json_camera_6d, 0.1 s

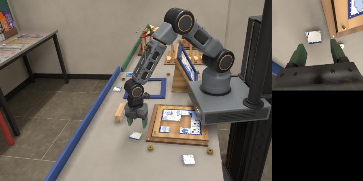R 8 154 1117, 9 86 50, 92 11 -36, 62. Base. Camera 775, -9 -86 -50
{"arm": {"position": [0.008, 0.154, 1.117], "rotation": [0.369, -0.496, 0.786, 0.925, 0.113, -0.363], "gripper": 0.062}, "base": [0.000, 0.000, 0.000]}

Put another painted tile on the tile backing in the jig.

{"arm": {"position": [-0.005, 0.165, 1.121], "rotation": [0.404, -0.487, 0.774, 0.911, 0.138, -0.389], "gripper": 0.062}, "base": [0.000, 0.000, 0.000]}
